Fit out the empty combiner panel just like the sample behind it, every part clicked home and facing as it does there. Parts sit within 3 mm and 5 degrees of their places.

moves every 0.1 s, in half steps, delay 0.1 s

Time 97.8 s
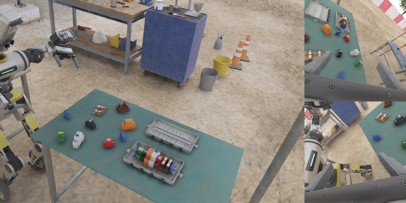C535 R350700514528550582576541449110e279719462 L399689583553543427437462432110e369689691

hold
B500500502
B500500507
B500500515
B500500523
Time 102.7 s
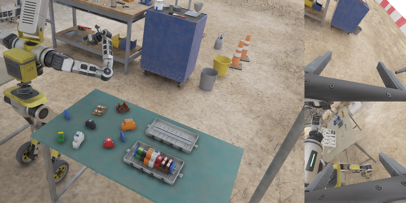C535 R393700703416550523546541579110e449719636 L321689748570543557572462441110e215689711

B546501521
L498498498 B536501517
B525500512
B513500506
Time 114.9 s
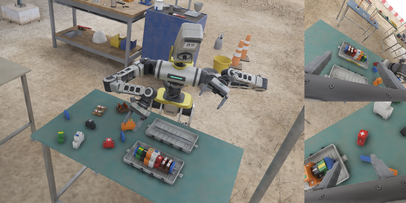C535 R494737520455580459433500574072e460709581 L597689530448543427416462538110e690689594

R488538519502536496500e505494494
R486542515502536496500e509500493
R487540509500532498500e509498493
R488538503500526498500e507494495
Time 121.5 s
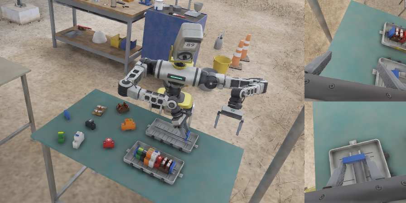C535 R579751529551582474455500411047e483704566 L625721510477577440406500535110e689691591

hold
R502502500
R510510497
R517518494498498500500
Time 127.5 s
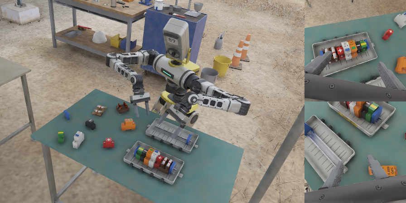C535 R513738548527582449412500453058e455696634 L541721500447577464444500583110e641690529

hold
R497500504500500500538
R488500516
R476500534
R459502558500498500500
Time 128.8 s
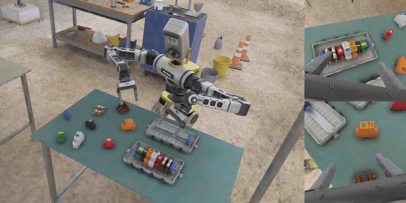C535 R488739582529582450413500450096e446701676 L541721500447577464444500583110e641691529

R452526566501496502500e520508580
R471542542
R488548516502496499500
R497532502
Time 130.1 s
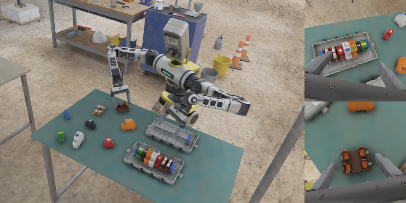C535 R479758592530582451415500447086e449708690 L541721500447577464444500583110e641691529

R502516496
hold
R500500500
R500500500500500500460
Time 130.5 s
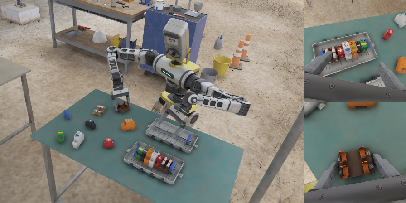C535 R480762591530582451415500447086e449709688 L541721500447577464444500583110e641691529

R500500500500500500460
R500500500500500500460
R500500500500500500490
R500500500500500500490
R500500500500500500490
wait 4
R500482500
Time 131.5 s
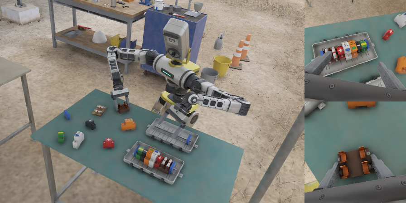C535 R480762591530582451415500447071e449709688 L541721500447577464444500583110e641691529

R500460500
R500434500
R500416500
R500410500
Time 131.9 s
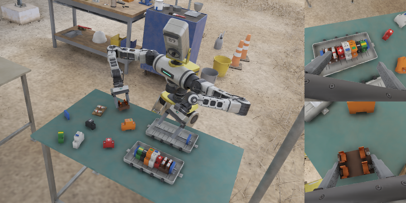C535 R480755592530582451415500447071e449707689 L541721500447577464444500583110e641691529

R500416500e496464498
R500436500
R499460498
R499482498
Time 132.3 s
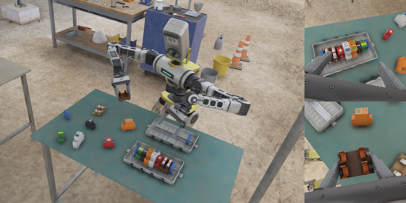C535 R480737592530582451415500447071e449700689 L541721500447577464444500583110e641691529

hold
R500498500
hold
B500500501
B500500506
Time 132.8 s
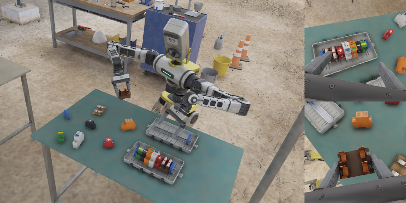C535 R480735591530582451415500447071e448699688 L541721500447577464444500583110e641691529

B500500516
B500500528
R502500499 L502500499 B500500540
B500500550
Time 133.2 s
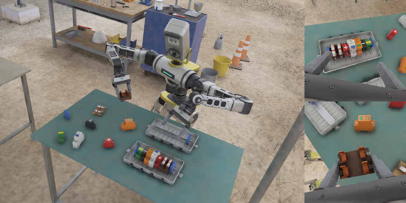C535 R483735586533582453418500442071e446699683 L549721499449577461439500580110e646691532

R502500499 L502500499 B500500559
L503500501 B500500566
B500500572
B500500577
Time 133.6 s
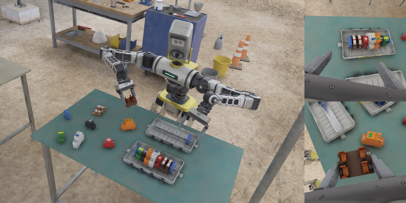C535 R493735572541582460430500428071e440699662 L574721498457577453426500567110e662692547

L502500500 B500500579
B500500580
B500500578
B500500575
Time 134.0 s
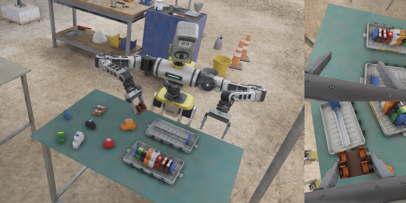C535 R510735556549582471449500414071e437699632 L607721503469577444412500548110e680693571

B500500570
B500500564
B500500556
L498500500 B500500546
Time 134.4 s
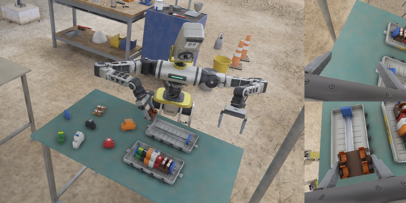C535 R527735547554582481467500406071e441699605 L633721514481577439404500530110e691693596

B500500535
B500500524
B500500513
L498502499
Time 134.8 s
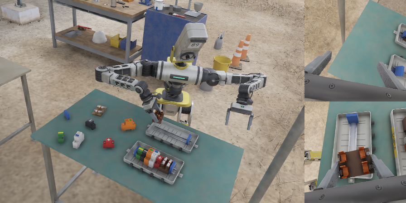C535 R536735543556582487476500403071e445699591 L644721521487577437402500520110e695692611

hold
R498500499 L498500499
hold
hold
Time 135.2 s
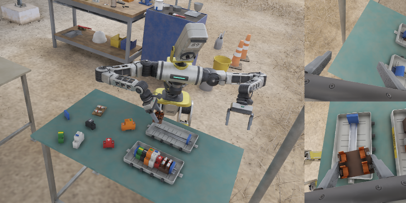C535 R536735543556582487477500403071e446699590 L644721521487577437402500520110e695691611

R504500499 L500500500
R522500494500504500500
R547498488500508500500
R577498482500510500500
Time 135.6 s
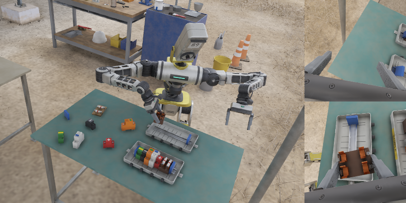C535 R539735542556582486475500403071e447699588 L644721521487577437402500520110e695690611

R597500477500514500500
R604506474500516500500
R597514477498514499500e577488430
R582532479498514499500
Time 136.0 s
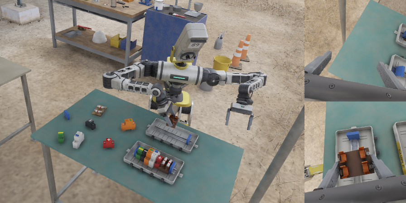C535 R559736537553582481465500406071e460698572 L644721521487577437402500520110e695690611

R565548480499512498500
R548560484501510498500
R530564487500508500500
R517556490500506500500
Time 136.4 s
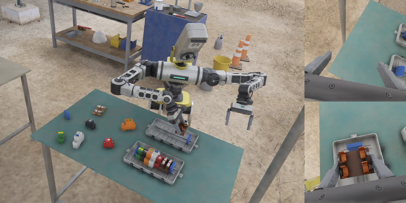C535 R572747533552582476458500409071e472700563 L644721521487577437402500520110e695690611

R510542494500504500500
R505522497
R502508499
hold
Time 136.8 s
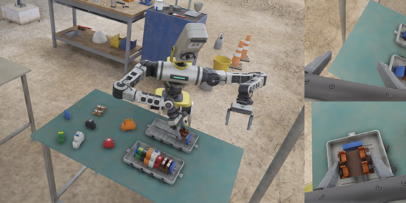C535 R574754532551582475456500410071e476705561 L644721521487577437402500520110e695690611

hold
R505508497
R512516495
R510520494
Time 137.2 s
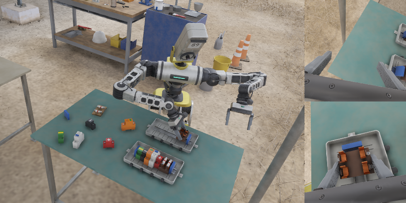C535 R575756532551582475456500410071e476706561 L644721521487577437402500520110e695690611

R503518497
R500518500
R499518502
R500520500
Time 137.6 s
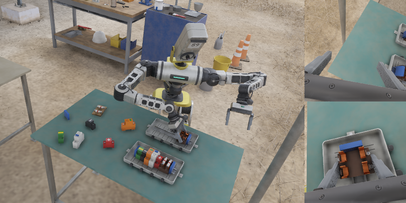C535 R576760531551582475456500410071e478708560 L644721521487577437402500520110e695690611

R498524501
R498534501501500502500
R498542501
R498544501503500505500
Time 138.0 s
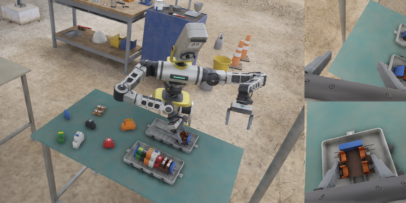C535 R576761531552581474456500410071e477710561 L644721521487577437402500520110e695690611

Re507508498
hold
hold
R498528501
